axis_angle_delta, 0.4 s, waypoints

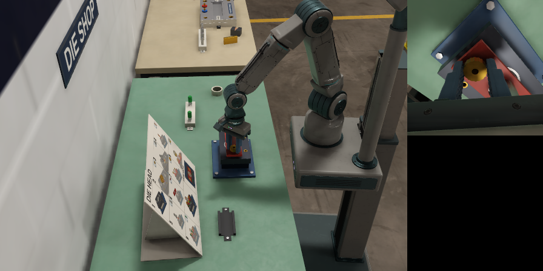R 400 151 111, 0 0 -100, 85 -53 0, 29. Base. Camera 365 1414 1155, 9 -78 -62, -100 -9 -3

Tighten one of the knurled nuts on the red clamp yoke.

position: 0.0 -0.1 0.0; rotation: 0.00 0.00 1.00 4.6; gripper: 4.0
base: 0.0 0.0 0.0
